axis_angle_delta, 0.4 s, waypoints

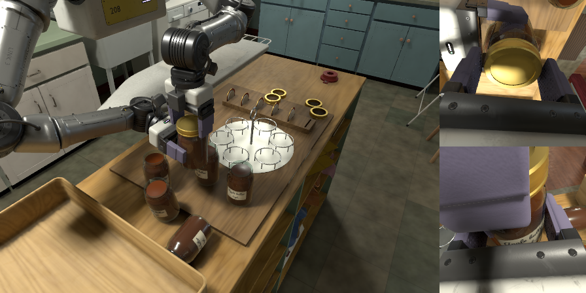R 463 -212 200, 99 -5 -15, -5 -100 0, 72. L 464 -212 269, 0 1 -100, 100 -8 0, 76. Base. Camera 837 -653 658, -43 65 -62, 83 56 0

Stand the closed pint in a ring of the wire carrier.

right position: 0.0 -0.1 0.0; rotation: -0.09 -1.00 0.00 0.2; gripper: 6.0
left position: 0.0 -0.1 0.0; rotation: -0.01 -0.21 -0.98 0.2; gripper: 5.8
base: 0.0 0.1 0.0
